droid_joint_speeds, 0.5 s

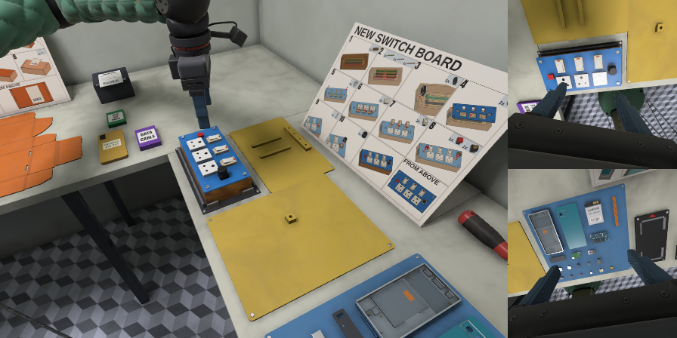R joints 93 60 -83 114 -85 98 -126, 702 -314 233, 0 0 -100, 0 -100 0, 110. L joints 85 65 -78 132 -88 96 -133, 573 276 188, 0 0 -100, -34 -94 0, 81. Torso joints 613. Base. Camera 459 -242 489, 28 69 -67, 90 -42 -6

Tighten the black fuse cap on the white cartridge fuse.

[0.00, 0.00, 0.00, 0.00, 0.00, 0.00, 0.00, 0.00, 0.03, 0.10, 0.06, -0.02, 0.07, 0.04, 0.07, 0.01, 0.000, 0.000, 0.000, -0.002]
